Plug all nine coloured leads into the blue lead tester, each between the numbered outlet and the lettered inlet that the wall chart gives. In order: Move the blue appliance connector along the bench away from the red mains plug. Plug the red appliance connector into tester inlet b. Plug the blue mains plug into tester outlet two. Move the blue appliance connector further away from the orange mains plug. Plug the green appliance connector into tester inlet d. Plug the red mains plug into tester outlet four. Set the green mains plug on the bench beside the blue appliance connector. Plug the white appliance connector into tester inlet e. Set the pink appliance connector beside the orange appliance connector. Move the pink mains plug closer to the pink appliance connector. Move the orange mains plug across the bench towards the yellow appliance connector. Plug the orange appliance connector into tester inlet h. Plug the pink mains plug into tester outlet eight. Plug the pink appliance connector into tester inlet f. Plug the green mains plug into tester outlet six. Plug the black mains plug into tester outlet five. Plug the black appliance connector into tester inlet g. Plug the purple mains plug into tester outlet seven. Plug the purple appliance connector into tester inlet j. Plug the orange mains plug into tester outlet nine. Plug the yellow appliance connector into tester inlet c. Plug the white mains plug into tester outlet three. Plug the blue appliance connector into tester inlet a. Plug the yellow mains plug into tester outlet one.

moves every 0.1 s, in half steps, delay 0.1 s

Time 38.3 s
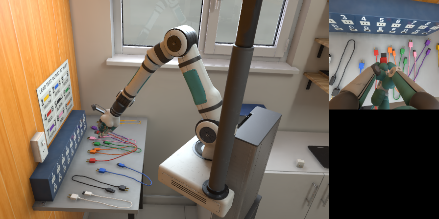C529 R429691529446583514569534564013t500523609i478510583m510508644r504493629l488492644e520562487

R468460423510498508500
R470480433506498507500
R478492451502498505500
R485498462500496504500
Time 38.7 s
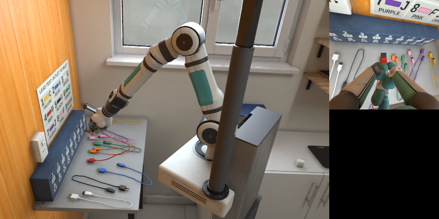C529 R421681514442579521567532567013t500523608i478510583m510508644r504493629l488492644e525559477

R487500463500496504500
R485500460502496507500
R481514450501496509500
R473532436496494509500
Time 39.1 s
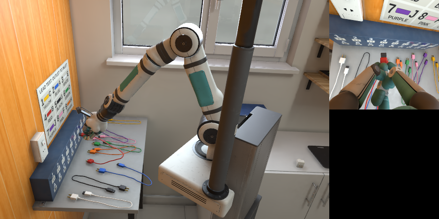C529 R417682505440577521565532569013t500523610i478510583m510508644r504493629l488492644e523559475

R468552428492494510500
R470576433491496507500
R479590449488500504500
R486598464484502502500
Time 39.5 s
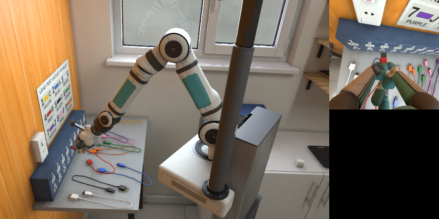C529 R410693491435574516561538570013t500524609i478510583m510508644r504493629l488492644e511565473

R489600472482502502500
R489600479480502501500
R487588484480502501500
R488570491485502501500
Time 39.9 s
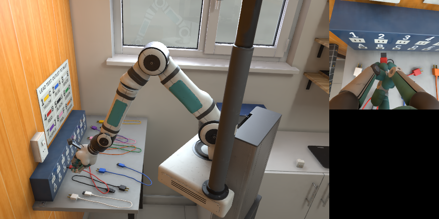C529 R406716484434575507561548563013t500523609i478510583m510508644r504493629l488492644e494578474

R493550497491502501500
R496532500493502502500
R497516501
hold
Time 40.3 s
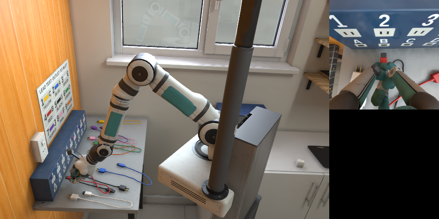C529 R404728483434575502562553558013t500524609i478510583m510508644r504493629l488492644e486588476

hold
hold
hold
R493498502501500492500
R482500502502498484500
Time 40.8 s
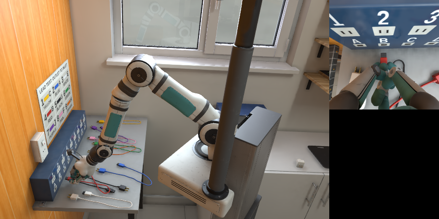C529 R404729483434575501562554557013t500523608i478510583m510508644r504493629l488492644e485588476

R480498501502498484500
R484498502501500487500
R489496502
R489496500501500498500
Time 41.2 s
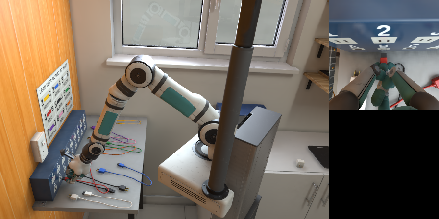C529 R399730483443582502567546558013t500523610i478510583m510508644r504493629l488492644e485589476

R489496500
R489498500
R494498500
R496496500
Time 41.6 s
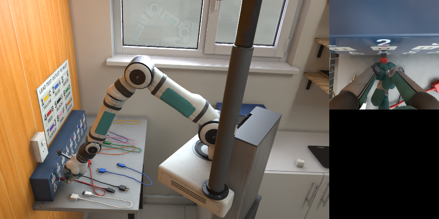C529 R397730483444583502568545559013t500524609i478510583m510508644r504493629l488493644e484590475

R491496501
R489498500
R487498499
R485496501
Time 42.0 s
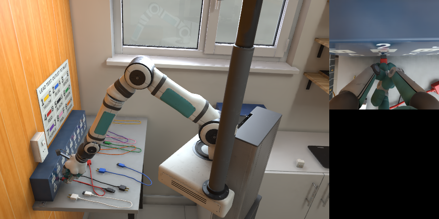C529 R396730483444583502568544559014t500523609i478510583m509510645r504493629l487495645e484591475

hold
hold
hold
Rm506509500l490497500
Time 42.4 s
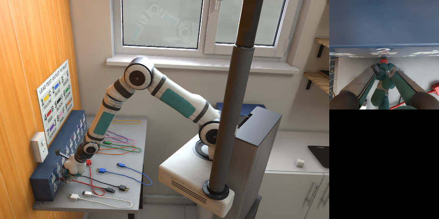C529 R395730483444583502568544559014t500524609i478510583m508511645r504493629l486496645e483591475

hold
R494498500m507508499l490496499
Rm507508500l489496500
Rm503503501l496498501
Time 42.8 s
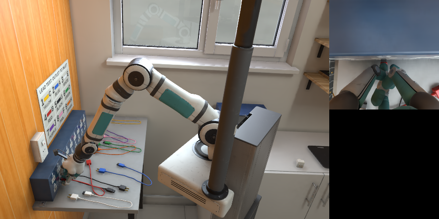C529 R393730483444583502568545559021t500524608i478510583m514519644r504493629l477493644e483592475

Rm500500502l501499502
Rm498498502l503501502
hold
Rl502501501
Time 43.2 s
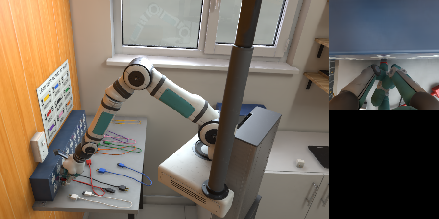C529 R394730483444583502568545559022t500524609i478510583m515521646r504493629l475492646e483591475

hold
hold
R515500499503500499500
R528502500503498497500
R530504499505498498500
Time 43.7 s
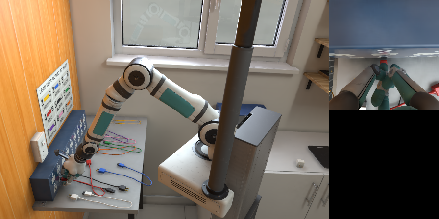C529 R395730483444583503568544559022t500523610i478509583m514520646r504493629l477493647e483591475

R528508500505498498500
R520504499
R508500501
hold
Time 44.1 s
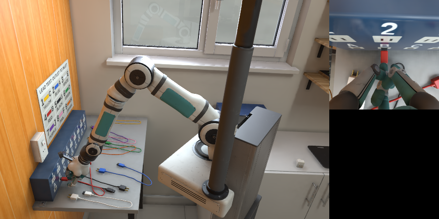C529 R400731483445584504568541561021t500523609i478509583m514520646r504493629l477493647e484590475

R502498501
Rm494491500l510503500
Rm491487495l516505494
Rm487482488l521506488
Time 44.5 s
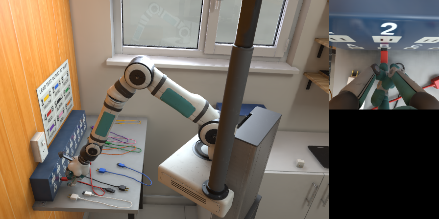C529 R400731483445584504568541561018t500523610i478509583m512516647r504493629l481494647e484590475

Rm488483486l520506486
Rm488484485l519506485
Rm488485485l518507485
hold
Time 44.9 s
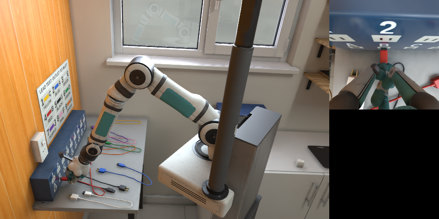C529 R400732483446584504568541561011t500523609i478509583m506506641r504493629l493497640e484590475

Rl517507485
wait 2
R494494498
R488494498
R483494500
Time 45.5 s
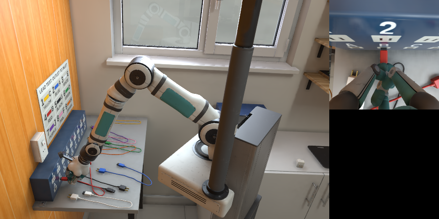C529 R400732483446584504568541561011t500523610i478509583m506507640r504493629l493497640e484590475

R479492498
R477492500l518504485
R472492500m491483485
R472492500m490483485l519503485
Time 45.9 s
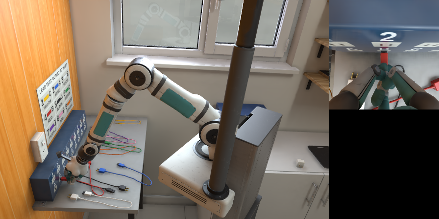C529 R398732483447585504568540561012t500524609i478510583m504509640r504493629l491500640e483591474

R470488499
R470492499
R466490500
R461490500
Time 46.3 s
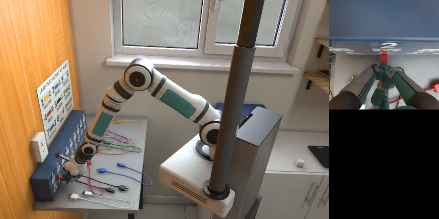C529 R396731483447585504569540561013t500524609i478509583m502511640r504493629l490502639e483592474

R459492501
hold
R466494500
R480496501
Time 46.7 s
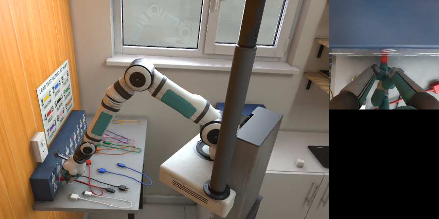C529 R395731483448585504569539561014t500524609i478510583m500514639r504493629l488505639e483592474

R497498501
R511500500
R521500502
R519496501m489484486
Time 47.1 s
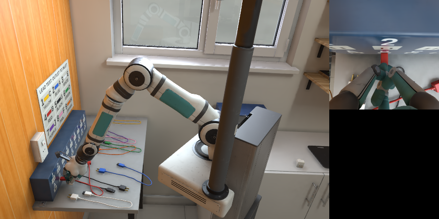C529 R397731483446584504568541561011t500524608i478510583m504508639r504493629l492499639e483591474

Rm488486485
Rm487487485l517507486
hold
Rm500501499l500500499
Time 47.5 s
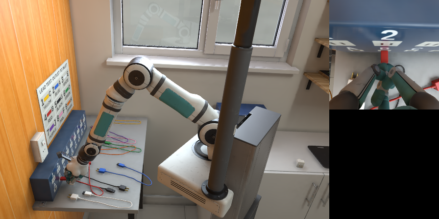C529 R398732483446584504568541561011t500524609i478510583m506506639r504493629l493497639e484590474

Rm506509500l490497500
Rl490497500
R506498502m508512503l486496504
Rm504507506l493498506
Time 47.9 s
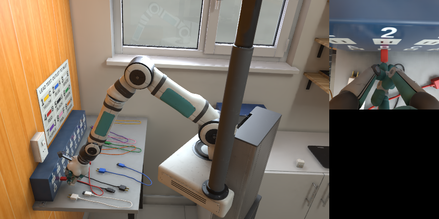C529 R399731483445584504568541561016t500524608i478510583m511513639r504493629l485494639e484590474

Rm500501504l499500504
Rm498498503l501501503
Rm498498502l501501502
Rl500500502
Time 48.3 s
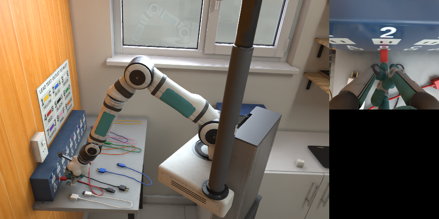C529 R399731483445584504568541561019t500524610i478509583m512517645r504493629l480493645e484590475

Rm500500501
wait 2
R513478501
R526456504
R541430511499504502500
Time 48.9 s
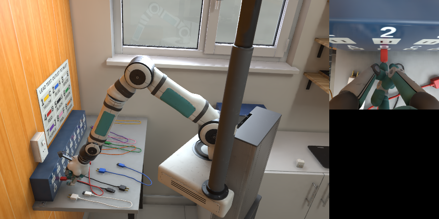C529 R400730483446584504568541561019t500523609i478509583m512517646r504493629l480493646e485589474

R550414520497506501500
R563414531497508501500
R575424540497510503500
R587450547497510503500
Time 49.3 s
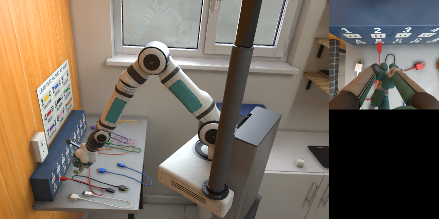C529 R411713487445583505570543558019t500523610i478509582m512517646r504493629l480493646e498574475

R596478552499510504500
R599502555499510504500
R595520554497510501500
R575550544497510501500
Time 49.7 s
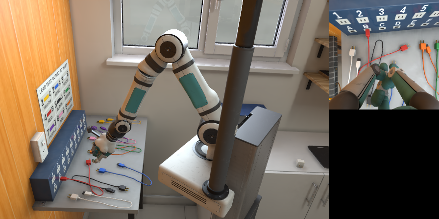C529 R431707498443581508572546552019t500523609i478509582m512517646r504493629l480493646e511565480

R552570533499508502500
R522566519499506502500
R503548508
R500524500
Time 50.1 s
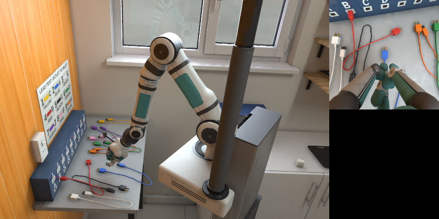C529 R442720505442581510575548546019t500523609i478509582m512517646r504493629l480493646e505571488

hold
hold
hold
R490508503
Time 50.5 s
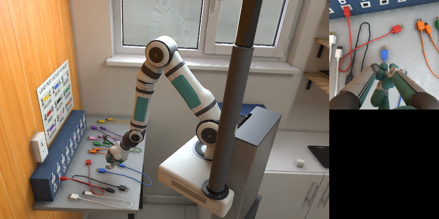C529 R442723505442581510575548546019t500523610i478509582m512517646r504493629l480493646e502574489

R478518507
R471530508
R469536507
R476536506500498500500
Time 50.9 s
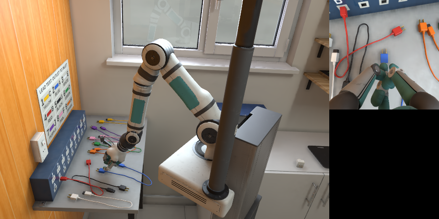C529 R437727506442581510575548546019t500523609i478509582m512517646r504493629l480493646e498578490

R486530503
R495520502
R497512501
hold
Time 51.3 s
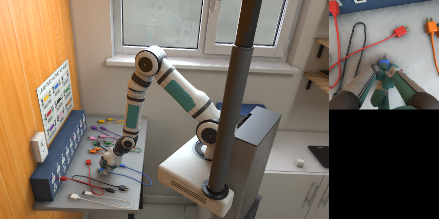C529 R433735507442581510575547547019t500523610i478509582m512517646r504493629l480493646e492585492

R502500501
hold
hold
R502500501
R502502501
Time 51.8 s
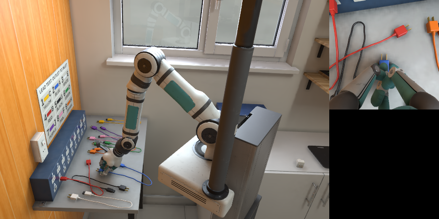C529 R433735507442581510575547547019t500523609i478509582m512517646r504493629l480493646e492586492

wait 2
Rm499500501l500502501
hold
Rm498500502l500503501
hold
Rl500503500
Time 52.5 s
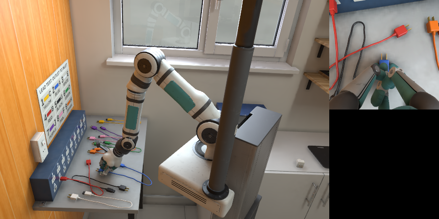C529 R433736507442581510574547547018t500523609i478509582m512516647r504493629l481494647e492586492

Rm498502499l500503499
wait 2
Rm500501500l500500499
Rm500501499
Rl500499500
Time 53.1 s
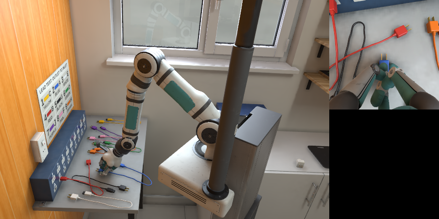C529 R433736507442581510574547547018t500523610i478509582m512516647r504493628l481494646e492586492

hold
hold
Rm494493500l508504500
Rm491488496l515506495
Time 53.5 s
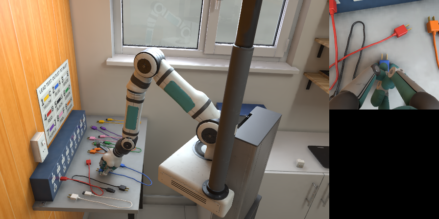C529 R433736507442581510575547547019t500523609i478509582m512516646r504493629l481493646e491586492

Rl513506495
Rm491491494l511507494
Rm490493494
hold
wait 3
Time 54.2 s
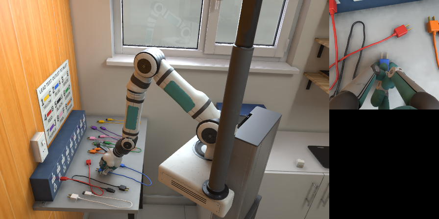C529 R433736507442581510575547547017t500523609i478509582m512513647r504493629l484493648e491586492

Rm488486492l517508491
Rm487486491l519509489
hold
hold
Rm485487490l517510489
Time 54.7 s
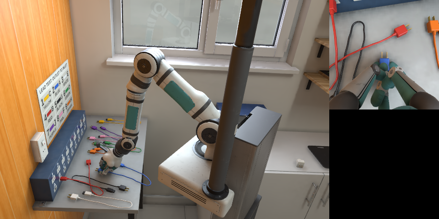C529 R433736507442581510575547547017t500523610i478509582m513512648r504493629l486492648e491586492

hold
hold
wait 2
R494478500
R483458500
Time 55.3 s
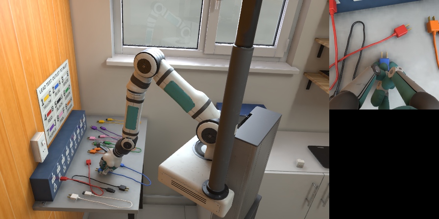C529 R433736507442581510575547547017t500524608i478509583m513512648r504493629l486492648e491586492

R467442496504500500500
R453436493511500500500
R454446491516498498500
R463462490519496496500
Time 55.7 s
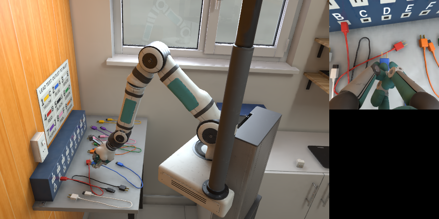C529 R424723506443581514575544550017t500524609i478509582m513512648r504493629l486492648e496579487

R470470488517498494500
R475472486514498492500
R482476480510496491500
R488480476507496492500
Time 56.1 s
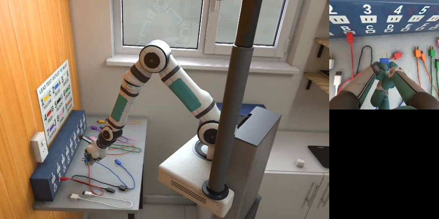C529 R417717504447582522575534556017t500523609i478509582m513512648r504493629l486492648e497576480

R494482472504496491500
R494484472499496491500
R492486471495496492500
R494490472492494493500
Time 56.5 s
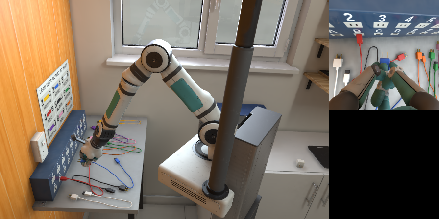C529 R415714497452585522576528559017t500524609i478509582m513512648r504493629l486492648e498574476

R494488470491494496500
R494488470490494498500
R494488470489494500500
R494488470489494502500
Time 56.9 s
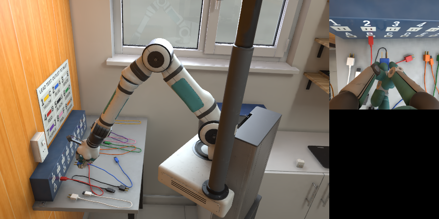C529 R413712490453587514574530560017t500523610i478509582m513512648r504493629l486492648e499573474

R492490471489492502500
R491492473490494503500
R488498480494496504500
R487504490496498505500
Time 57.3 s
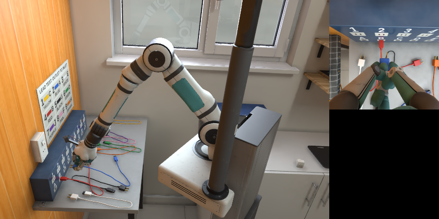C529 R410710484451587505570536561017t500524608i478509582m513512648r504493629l486492648e500572473

R486510497498498506500
R487510499497498507500e486514503
R490510498
R482516502500500506500
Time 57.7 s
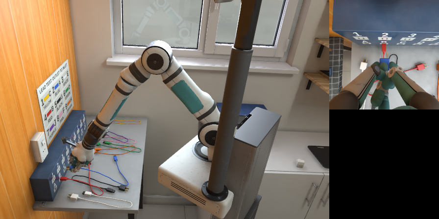C529 R407710483449586503569539561017t500524609i478509582m513512648r504493629l486492648e499575473

R484526502
R489510502500500504500
hold
hold
